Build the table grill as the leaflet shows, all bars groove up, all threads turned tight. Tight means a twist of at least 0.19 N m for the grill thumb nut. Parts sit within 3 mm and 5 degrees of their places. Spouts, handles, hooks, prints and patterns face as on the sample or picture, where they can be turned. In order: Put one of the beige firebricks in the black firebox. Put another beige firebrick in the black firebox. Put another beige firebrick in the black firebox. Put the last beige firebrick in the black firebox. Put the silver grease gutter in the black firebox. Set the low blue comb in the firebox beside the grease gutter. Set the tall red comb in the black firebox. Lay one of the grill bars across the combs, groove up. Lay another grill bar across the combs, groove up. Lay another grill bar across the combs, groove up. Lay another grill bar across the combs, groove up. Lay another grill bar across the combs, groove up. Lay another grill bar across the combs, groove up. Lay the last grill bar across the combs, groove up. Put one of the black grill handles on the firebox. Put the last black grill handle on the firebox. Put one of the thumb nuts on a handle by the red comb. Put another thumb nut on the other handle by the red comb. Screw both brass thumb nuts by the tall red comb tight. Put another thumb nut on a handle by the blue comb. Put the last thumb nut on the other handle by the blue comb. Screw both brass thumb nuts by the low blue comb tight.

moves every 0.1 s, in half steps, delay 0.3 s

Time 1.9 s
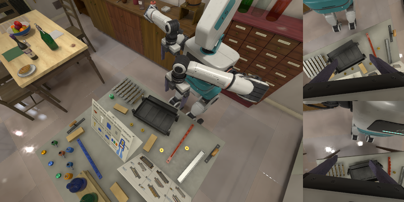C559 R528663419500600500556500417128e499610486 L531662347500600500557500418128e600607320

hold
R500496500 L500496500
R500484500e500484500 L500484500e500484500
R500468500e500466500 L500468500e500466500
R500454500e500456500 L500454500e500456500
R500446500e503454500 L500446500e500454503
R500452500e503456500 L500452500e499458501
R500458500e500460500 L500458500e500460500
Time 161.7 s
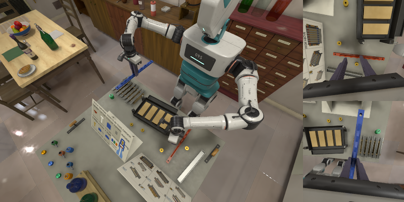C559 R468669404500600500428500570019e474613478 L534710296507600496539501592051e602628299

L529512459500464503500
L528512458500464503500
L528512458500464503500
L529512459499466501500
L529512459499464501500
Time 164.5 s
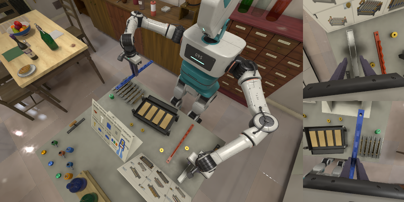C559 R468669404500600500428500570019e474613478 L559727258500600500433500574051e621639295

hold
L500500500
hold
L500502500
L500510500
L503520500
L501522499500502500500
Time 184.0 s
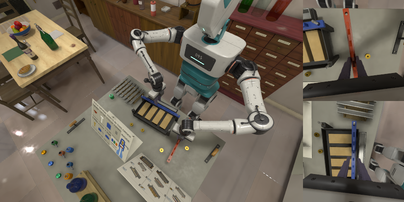C559 R506708368501600499568500574028e475619435 L543723302500600500586500448019e615634296

R462496527501538501500 L459472527500466500500
R463496528501536499500 L457490529499466501500
R463498528501536499500 L457496529499466501500
R462498527500538500500 L457496529501466501500
R463498526500538500500 L457496529501466501500
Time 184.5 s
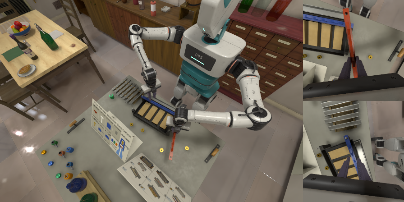C559 R495707376500600499589500545028e473617445 L533706309501600500597499478019e606626298

R463496526501536501500 L459496527500466500500
R462498527501536501500e499494531 L459496527500466500500
R462498527500536500500e500494530 L457496529500464500500
R462498527500538500500 L459496530499464501500
R463500526500538500500 L459496530499466501500
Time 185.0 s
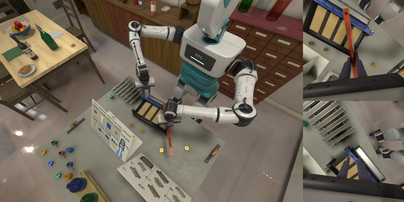C559 R485706383501600500599499511028e471618454 L521705317500600500599500511019e594626303

R464500527501536501500 L459496527500466500500
R463500528501536501500 L459496527501466501500
R462504527500538500500 L459496527500466503500
R462514527500538500500 L459496527499464501500
R464540527500536500500 L457498529500464500500
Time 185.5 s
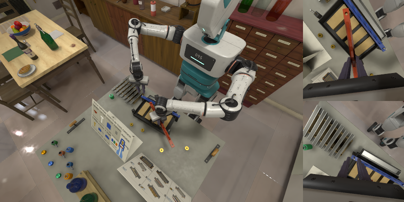C559 R475706390500600500597500476028e471618463 L510705325501600500590499544019e582627310

R467574524500532500500e496524504 L457498529500466500500
R471594520500528500500 L459498527500468500500
R475596518500526500500 L461500524500468500500
R484582515500518500500 L472512518500476500500
R490560507499510501500 L485524511499488501500
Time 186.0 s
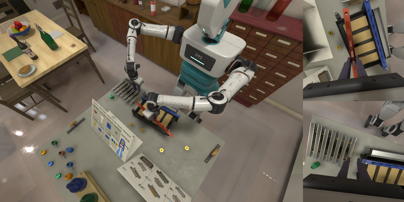C559 R464715398501600500583499445028e470622468 L498706332500600500570500572019e571628320

R497534500 L494522503499496501500
R500512500 L499508501
hold
hold
hold
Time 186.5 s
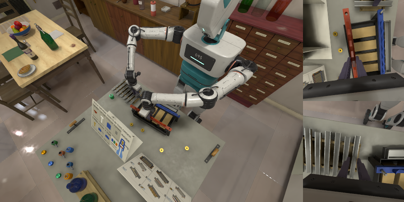C559 R460734400501600500575499433028e469631466 L492710336500600500555500583019e565632327

hold
L501496499500498500500
hold
L500496500
hold
hold
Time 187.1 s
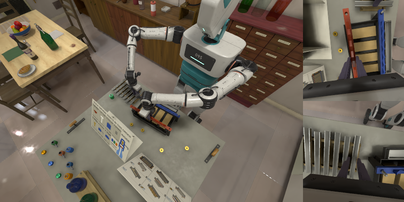C559 R460735401500600500575499434028e469631466 L492710336500600500555500584019e565632327

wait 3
L500500500
L499506499501500501500
L499508499
L501508499
L500508500
L500508500
L500506500
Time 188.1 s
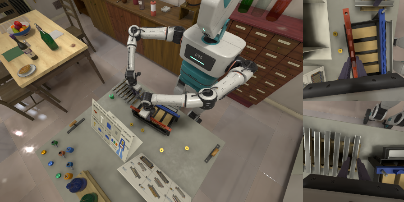C559 R460735401500600500575499434028e469631466 L491712336500600500555500584019e565633327

L500506500
L501508501
L501508501
L500508500
L500508500
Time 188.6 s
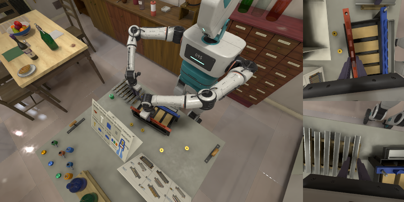C559 R460735401500600500575499434028e469631466 L491715336500600500555500584019e565635327

L500508500
L500506500
L500506500
L500506500
L501508501
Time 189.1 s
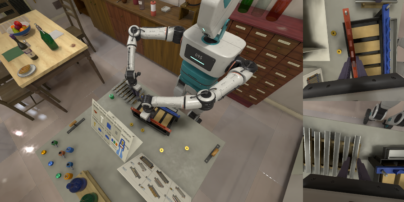C559 R460735401500600500575499434028e469631466 L491718336500600500555500584019e565636327

L501508501
hold
hold
hold
R503512497501500501500
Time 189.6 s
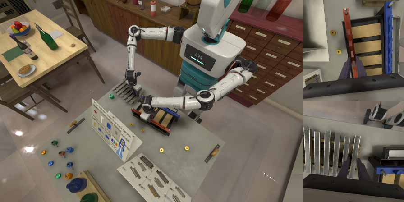C559 R460734401500600500575499434028e469631466 L491721336500600500555500584019e565638328

R504524496e498522493
R503526497
R500522500
R501512499
hold
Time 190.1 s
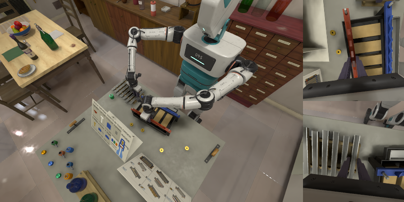C559 R461738400500600501575500434028e469633465 L491721336500600500555500584019e565638328

hold
R499500501500500500472
hold
R500500500
hold
hold
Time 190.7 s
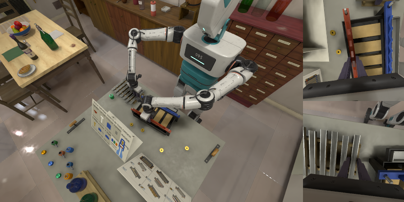C559 R461740400500600500575500434028e469635464 L491721336500600500555500584019e565638328

hold
L500496500500500500500
hold
hold
hold
L499500499500500500514
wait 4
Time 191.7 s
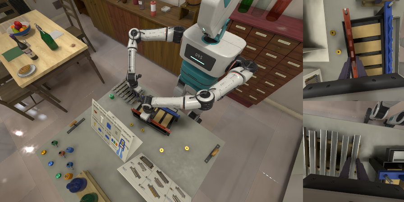C559 R461740400500600500575500434021e469635464 L491721336500600500555500584019e565638328

hold
R500492500 L501494501
R500476500 L500478500
R500454497 L501460499
R505434494 L506442497
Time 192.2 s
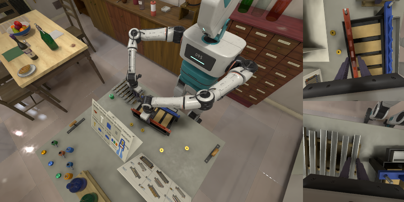C559 R461740400500600500575500434021e469635464 L491721336500600500555500583033e565638328

R511420491 L521440489
R516410485e503460508 L548454474
R522406479500498500500e504456501 L573472461
R526406472e505456491 L587484455
R537420463500498500500 L590488452
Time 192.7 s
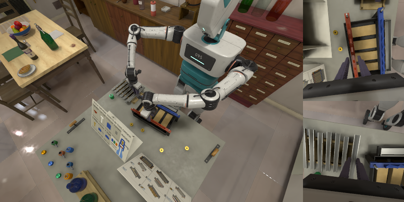C559 R462724399500600500575500434021e470629468 L495708335500600500555500583033e567631324

R554452447499496501500 L591490451
R567482433499496501500 L591492451
R572496430499496501500 L593492452
R572500430497494500500e509490422 L593492452
R572502430497494500500 L593492452
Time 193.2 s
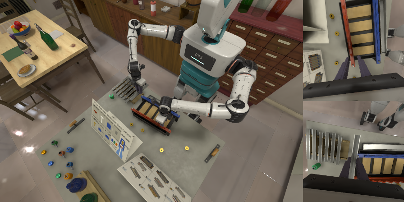C559 R473706388499600500576501435021e471620463 L518704322499600500555501584033e588625306

R572502428497496500500 L591490451
R572504428497496500500 L591490451e596490485
R571502429497494500500 L590492452
R572502430 L586490457
R573502429497496500500e539502419 L576492461
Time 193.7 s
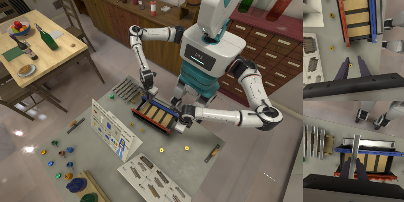C559 R493706369498600498579500439021e473618442 L543701309499600500555500584033e614623297

R573504429496494502500e545500422 L557494471500500500500
R569502430e546502429 L535496480
R567502433497496500500 L517498491
R557502441497496500500
R543502456499496501500
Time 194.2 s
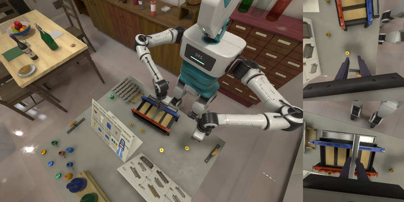C559 R513707349497600497582500443021e483619419 L563700299499600500555500583033e637623296

R529500472
hold
hold
R499498501
R500498500
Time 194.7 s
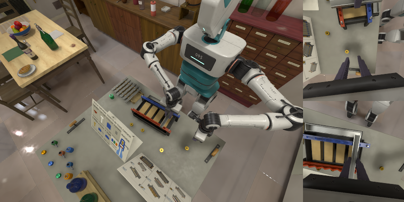C559 R525708337497600496583501445021e494622405 L564699298499600500555500583033e639623296

hold
hold
L500502500
hold
hold
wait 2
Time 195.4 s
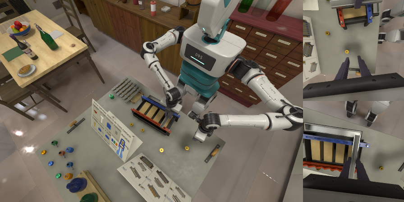C559 R525708337497600496583500445021e494622405 L564699298499600500555500583033e639624296

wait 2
R501506501
R503514503499498499500
R503522503
R501524501
R501524501
R500522500
R500514500
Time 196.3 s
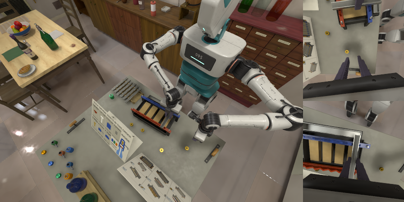C559 R525711337497600495584499445021e494624405 L564700298499600500555500583033e639624296

hold
hold
R499502501500500500510
R499502501500500500506e501490501
Re503494497
hold
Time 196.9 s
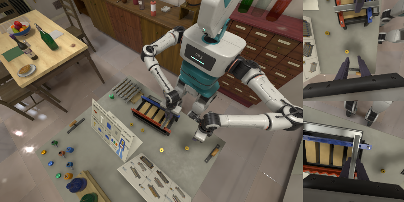C559 R526716337497600495584499445021e494627405 L564700298499600500555500584033e639624296

R500490500
R500470500
R489454509
R473454527500502500500
R452466546
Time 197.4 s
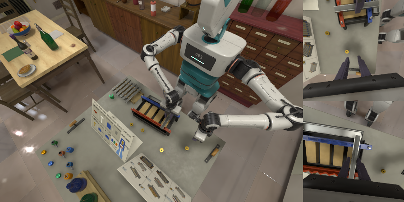C559 R525715338497600495584499445027e494626405 L564700298499600500555500584033e639623296

R436484564503504500500e452482564
R427496571503504500500e451484574
R424500574503504500500e452492578
R424500574503504500500e457496580
R424502574503506497500e462498582
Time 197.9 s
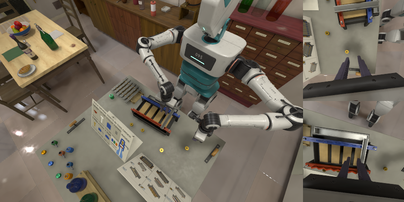C559 R516706347497600495583500444027e486619415 L564700298499600500555500583033e639624296

R422502573e468498585
R425500573503504500500
R425500573503506500500
R424502574503506500500
R422502573503504500500e491504578
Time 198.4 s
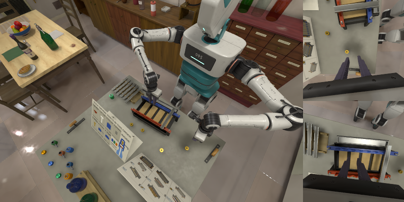C559 R495706367499600496580499440027e474618438 L564700298499600500555500583033e639624296

R424504571503504500500e496502572
R427514571503504500500
R431534567503504500500
R437556559503504500500
R446572550
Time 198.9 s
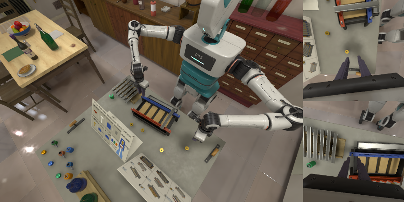C559 R474706387499600498577499437027e471620461 L564700298499600500555500583033e639624296

R454580544501504501500e499530521
R458580540e499526510
R466568531500502500500
R481554518
R492534506
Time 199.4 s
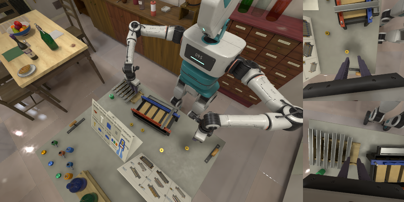C559 R458722402500600500575500434027e470628472 L564700298499600500555500584033e639624296

R497514500
hold
R501500499
hold
hold
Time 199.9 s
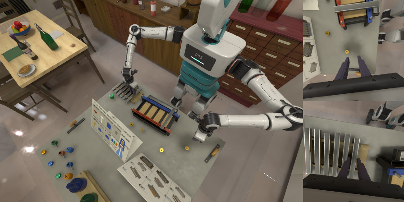C559 R453734407500600500575500434027e470633472 L564700298499600500555500583033e639624296

hold
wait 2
R495510493
R492522488
R495526490
R498524496
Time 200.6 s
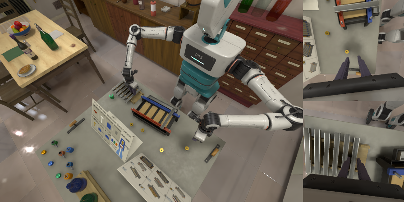C559 R453734407500600500575500434027e470633472 L564700298499600500555500583033e639624296

R500514500
hold
hold
R499500501500500500473
hold
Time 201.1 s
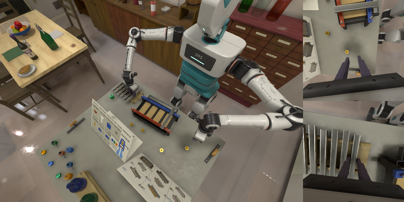C559 R452740405500600500575500434027e469636468 L564700298499600500555500583033e639624296

R500500500
hold
hold
hold
hold
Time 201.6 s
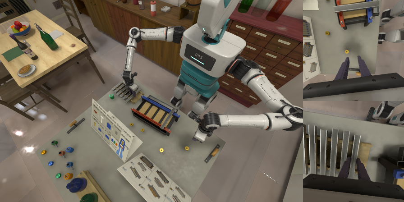C559 R452740405500600500575500434021e470636469 L564700298499600500555500583033e639624296

hold
R500480500
R501458499
R507438490e502466507
R518428481e501462501
R531422469501498501500
R544420458
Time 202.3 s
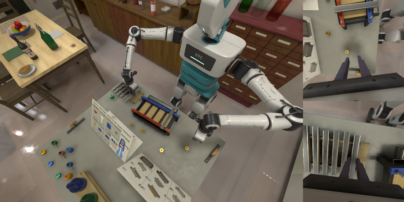C559 R453734405500600500575500434021e470634470 L564700298499600500555500583033e639624296

R549420453500496500500
R549422453497496500500
R554434447497496500500
R558448442e504470452
R567472436500496500500e504478436
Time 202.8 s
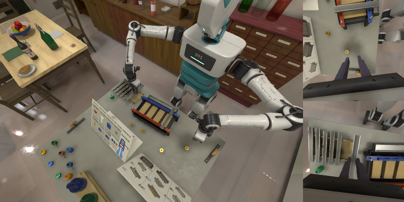C559 R463713395499600500576501435021e470625467 L564700298499600500555500584033e639624296

R572490430499494501500e507484430
R576502429497494500500e509494425
R575500427497496500500e514498423
R573500429497496500500e518498424
R573500429497496500500e524496424
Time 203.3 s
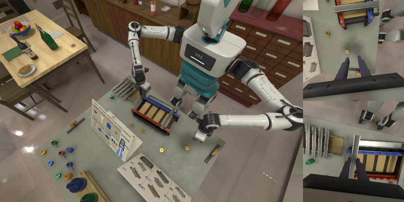C559 R480705378498600499579501438021e471618453 L564700298499600500555500584033e639624296

R575500430497494500500e529498421
R573498429499494501500
R573498429497496503500
R571500432496496502500
R559506445497496500500
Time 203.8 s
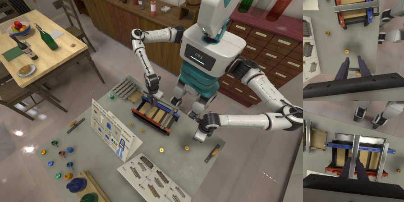C559 R501705358498600497581500442021e477618431 L564700298499600500555500583033e639624296

R542512460e531506458
R526516475497498500500
R514522485
R505526494
R501528499
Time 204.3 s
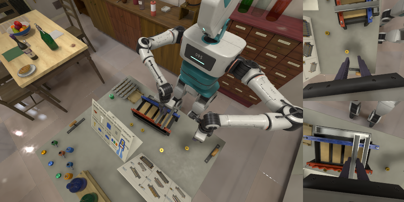C559 R516707343497600496583500444021e487620413 L564700298500600500555500583033e639624296

R500526500
R500524500
R500514500
hold
hold
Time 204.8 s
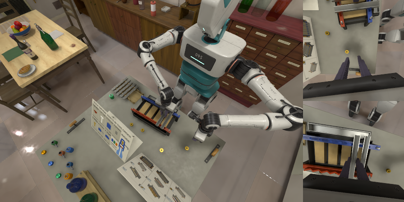C559 R517715342497600495583500445021e489624410 L564700298499600500555500583033e639624296

hold
hold
R502502504
R503502508
hold
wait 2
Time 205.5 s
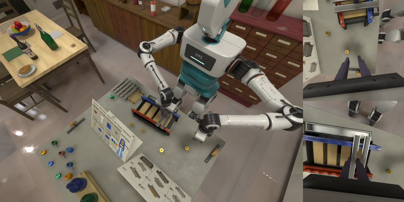C559 R518716342497600495583500445021e489625410 L564700298499600500555500584033e639624296

R500498500500500500500
hold
hold
hold
R500500500500500500510
R500500500500500500506
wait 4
